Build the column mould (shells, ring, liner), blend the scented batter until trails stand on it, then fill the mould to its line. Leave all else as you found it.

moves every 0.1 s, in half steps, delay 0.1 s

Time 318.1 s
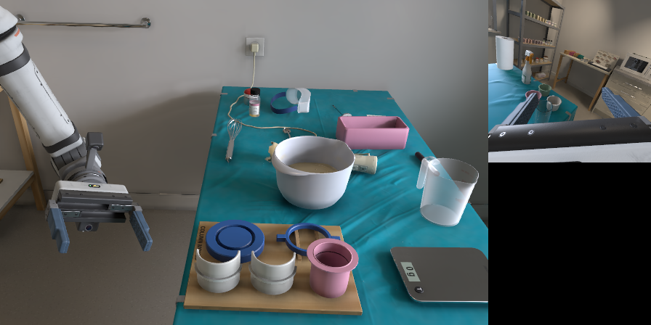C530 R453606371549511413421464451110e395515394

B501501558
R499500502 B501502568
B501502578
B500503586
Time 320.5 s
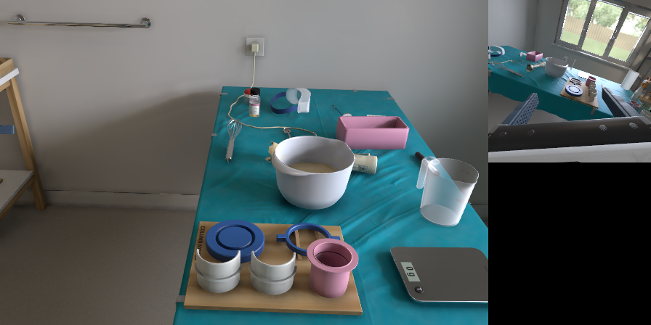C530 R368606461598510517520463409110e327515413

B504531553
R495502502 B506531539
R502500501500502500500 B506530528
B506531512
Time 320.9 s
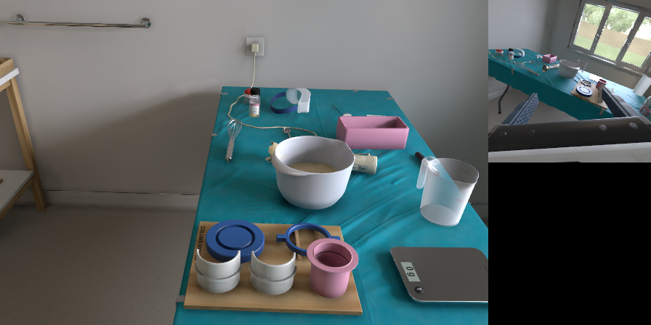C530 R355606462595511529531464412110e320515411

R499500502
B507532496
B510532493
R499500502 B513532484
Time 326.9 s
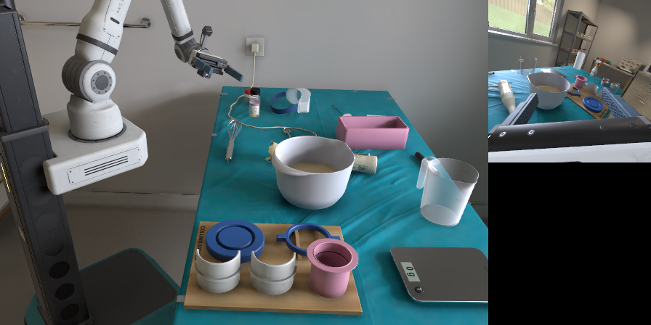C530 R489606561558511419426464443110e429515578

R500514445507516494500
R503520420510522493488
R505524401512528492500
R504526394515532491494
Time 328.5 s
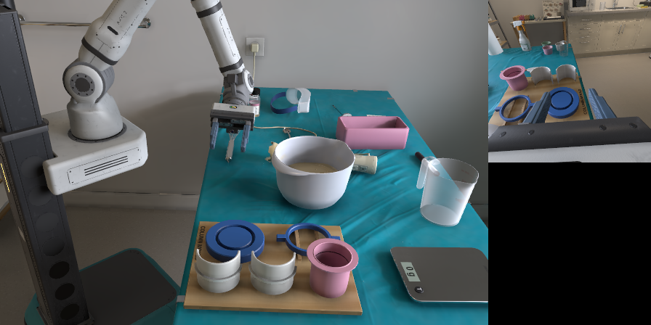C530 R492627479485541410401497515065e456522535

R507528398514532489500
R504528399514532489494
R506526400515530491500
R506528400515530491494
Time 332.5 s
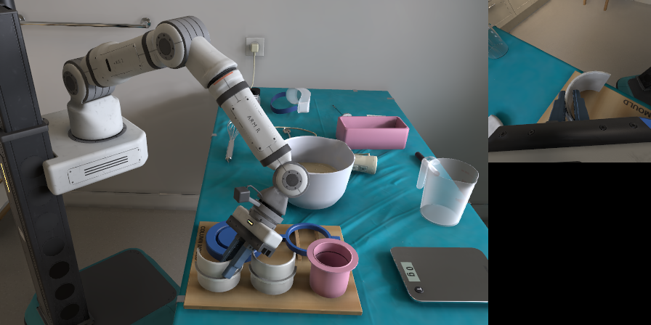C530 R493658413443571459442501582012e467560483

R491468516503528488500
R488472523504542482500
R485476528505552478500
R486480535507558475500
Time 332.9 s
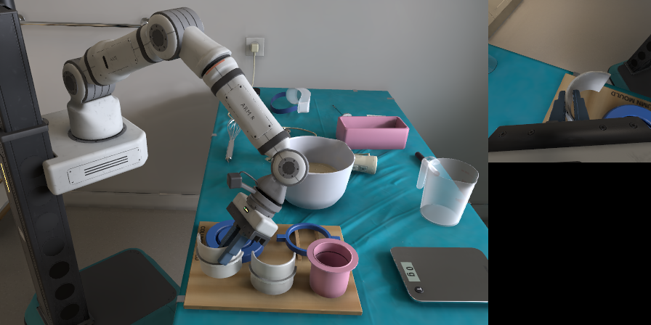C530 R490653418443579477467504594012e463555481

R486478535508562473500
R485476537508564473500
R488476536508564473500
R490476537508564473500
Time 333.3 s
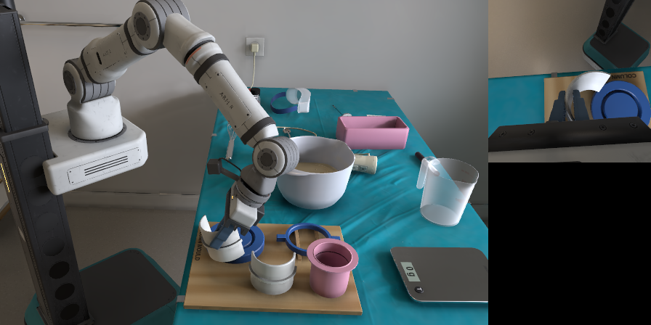C530 R488648425456590505513500599012e455548479

R491476535508564473500
R492476533508564473500
R492474532506564472500
R492474532506564472500
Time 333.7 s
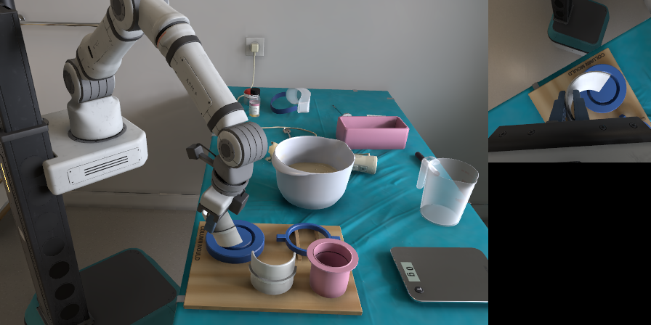C530 R486643432482595525555489583012e445538479

R493472530508564473500
R496474529510564474500
R498478530509564475500
R501482531512566479500
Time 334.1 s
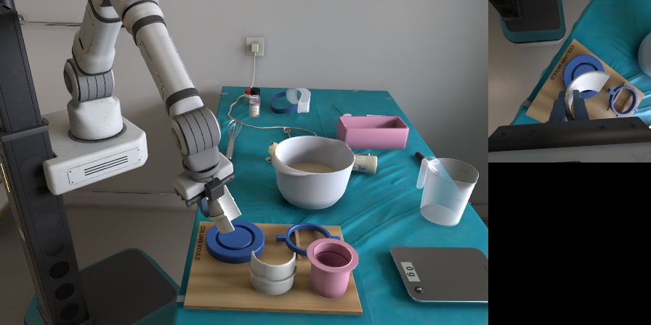C530 R485638438514594531583471548012e433528482

R506488531514566482500
R511496529519566487500
R515504531524564491500
R519510531527564494500
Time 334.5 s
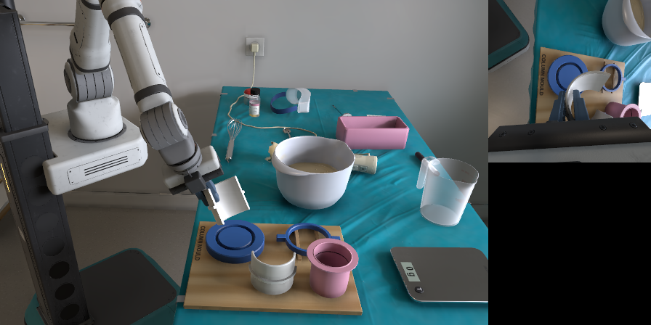C530 R487637445539587530591460500012e427523485

R523516532529562498500
R526518534531562499500
R526518534533560500500
R525518531533560500500
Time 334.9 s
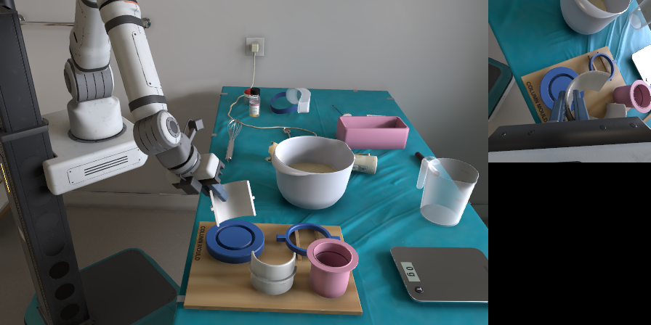C530 R492640452553580528580465451012e428522486

R524520530533562500500
R524520530533562500500
R524518530531560499500
R523518528529558500500
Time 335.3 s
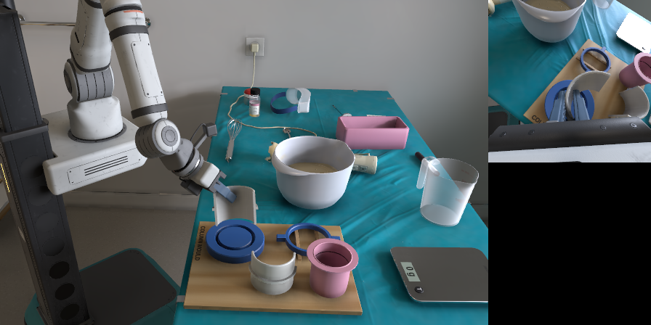C530 R497645458564574520549481415012e430522487

R522518525529554500500
R518516519524546500500
R513516515518536499500
R508520510512522499500
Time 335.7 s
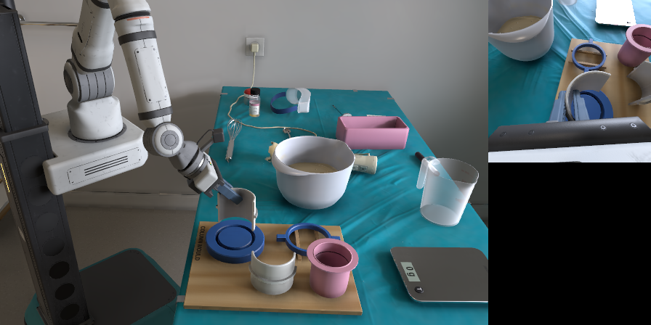C530 R500648462569572510517498401012e434523489

R504522506507512499500
R502514501
R500504500
hold
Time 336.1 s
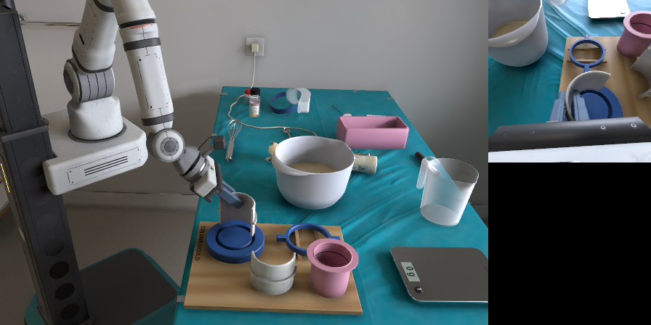C530 R501652463570571509512501401012e435525488

hold
R498508499498500499500
R495514498497498497500
R495520498
R498520499
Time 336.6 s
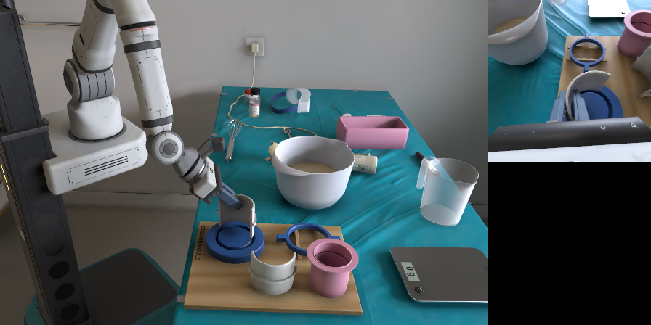C530 R500654463571570509513499401012e436527485

R500518500
R500512500
hold
R500502500500500500500
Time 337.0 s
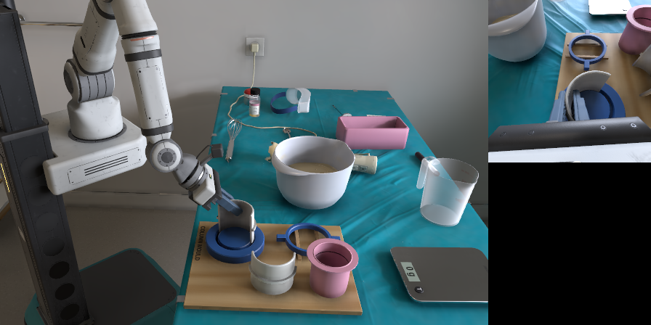C530 R500657463571570509513499401012e437529484

hold
hold
R500498500500500500516
hold
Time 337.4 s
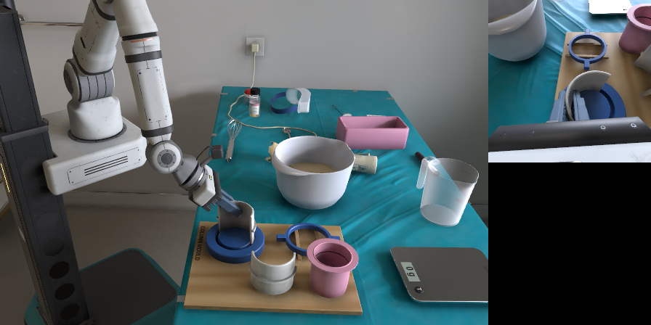C530 R500657463571570509513499401012e438529484

hold
hold
hold
hold
R497490501
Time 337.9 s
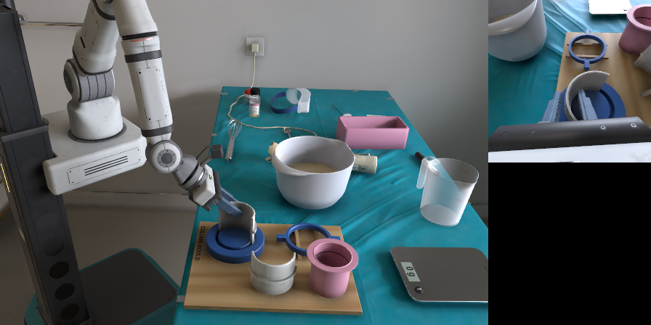C530 R500657463571570509513499401028e438529484

R494476499
R489452500
R492434494500502500503
R504436467500504500500
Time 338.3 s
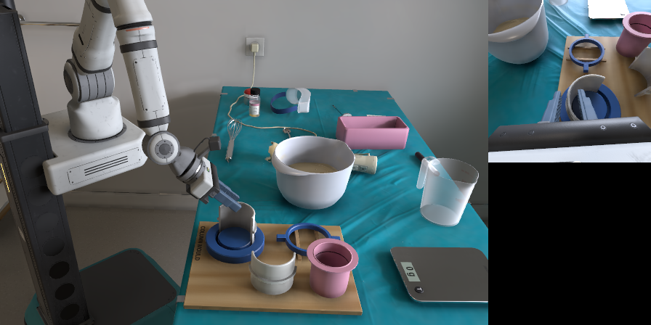C530 R498648462571570508512499401028e432523489

R520454437500506500500
R530476413500508500500
R534492406500508500500
R535498402500508500500
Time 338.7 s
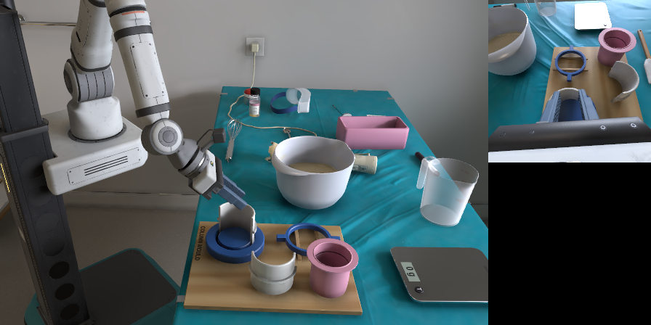C530 R505642444571570504507499400031e431524486

R536502400500508500504
R535506402500508500500
R535510404500508500500
R531512411500508500500
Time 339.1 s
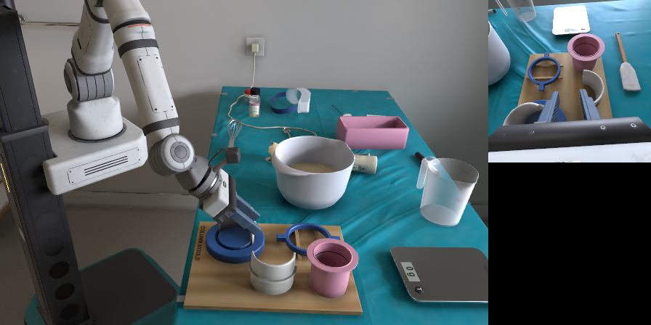C530 R512643426572570501502500400035e435533477

R528512423500506500500
R520508445498504499500
R511506466498504499500
R505502485
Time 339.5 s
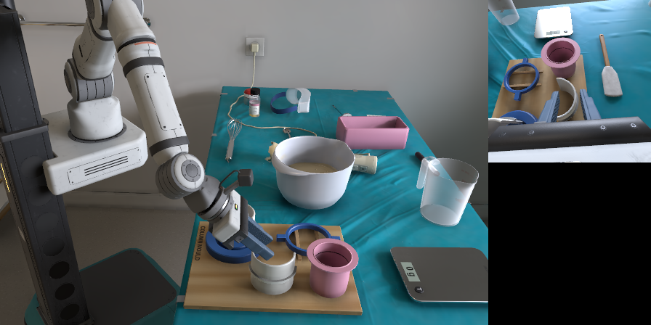C530 R516645413572570499499500400035e437540471

hold
R500500500
hold
R500502500
R504506500
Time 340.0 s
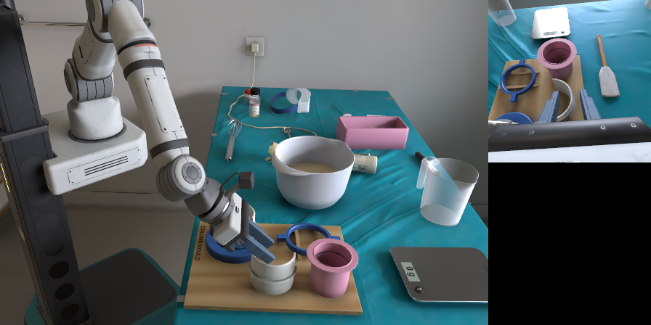C530 R516645413572570498498499400035e437540471

R511514500499502502493
R518530499
R523542502502504501500
R520546500
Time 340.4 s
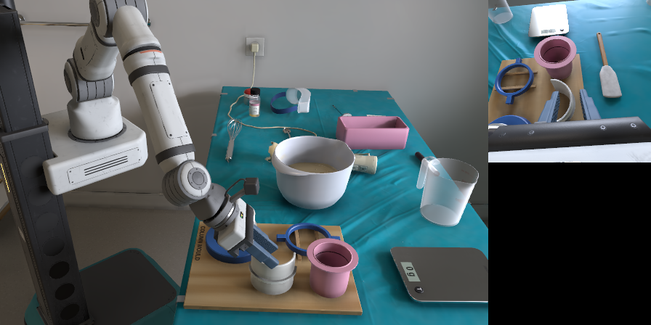C530 R520651413571570497496500400028e440544470

R513544499
R507534499
R504524500
R502512501
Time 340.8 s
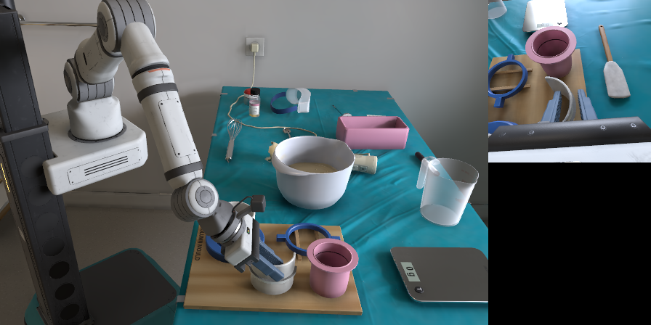C530 R522658413571570497496500400028e443550467

hold
hold
R500498500500500500479
hold
hold
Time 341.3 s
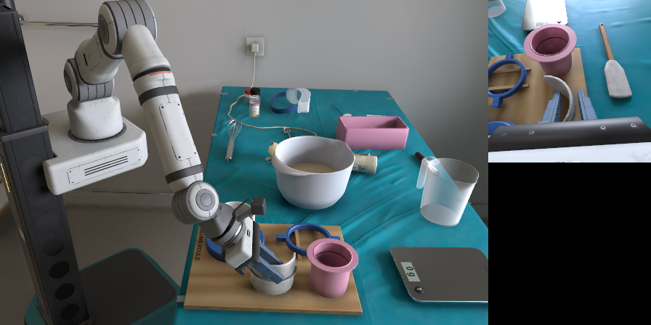C530 R522659413571570497496500400022e443550467

hold
hold
hold
hold
R500500500500500500496
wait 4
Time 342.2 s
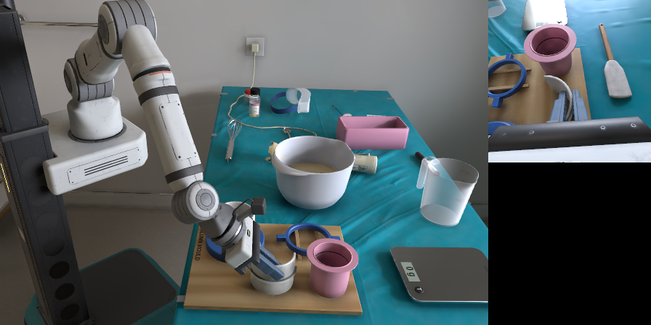C530 R522659413571570497496500400010e443550467

R500488500
R498474504500502500500
R483460519500510500500
R464454536500520500500
R446460552498530499500
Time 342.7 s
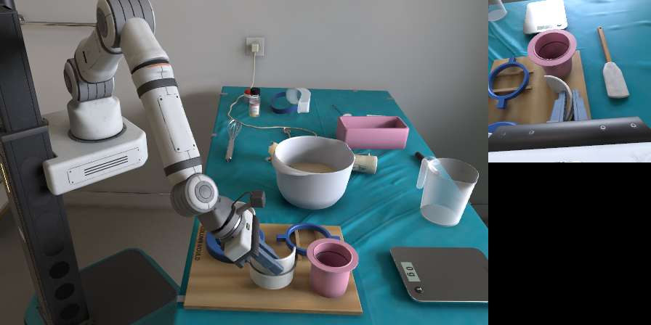C530 R519653415571570494491500400010e440541472

R434474565500536500500
R427486570500540500500
R427490570500540500500
R431494566500536500500
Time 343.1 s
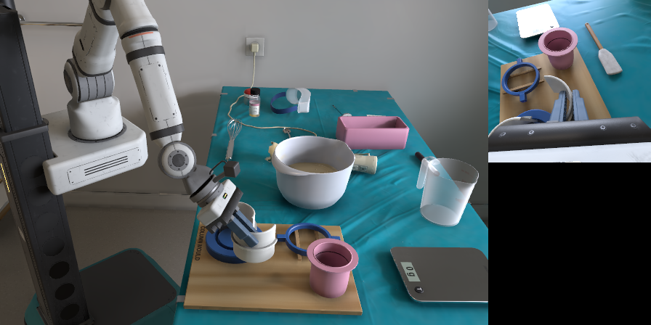C530 R505648428567570475465500406010e435527485

R442498560502532501500
R466508542502520501500
R489514526500510500500
R500512509
